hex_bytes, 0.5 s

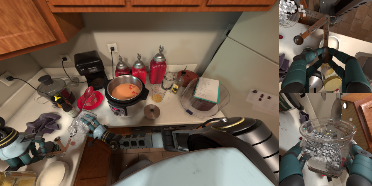R -325 561 227, -90 -9 43, 22 -93 28, 104, tips 18 -59 132, 19 61 131, -19 58 132, -19 -57 131. L -436 474 56, 6 98 -21, 28 -22 -93, 13, tips 19 14 131, 19 -15 131, -19 -16 131, -19 15 131. Base. Head -25 49. Camera 678, 0 76 65, 100 0 0

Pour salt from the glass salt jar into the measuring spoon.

8008008008008008003358008008008008008008008008008008008007FF804800800800800FFF800800800800800800800800800800800800800800800800800
